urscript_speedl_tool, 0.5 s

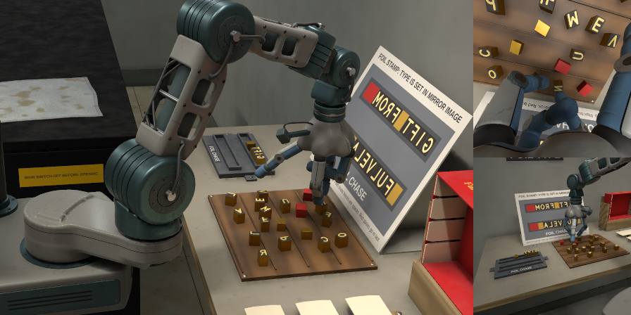R 197 703 1367, 0 100 0, 33 0 94, 20, tips 0 -20 158, 125 0 137, 0 20 157, 24 0 98. Base. Camera 758, 2 42 91, 100 -5 0

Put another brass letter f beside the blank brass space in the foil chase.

speedl(in_tool([-0.037, -0.041, 0.015, -0.01, 0.00, 0.10]), a=5)
rq_move(223)
set_thumb([0.000, 0.000, 0.000])
set_index([0.000, 0.000, 0.000])
set_middle([0.000, 0.000, 0.000])
set_ring([0.000, 0.000, 0.000])
set_base([0.000, 0.000, 0.000])
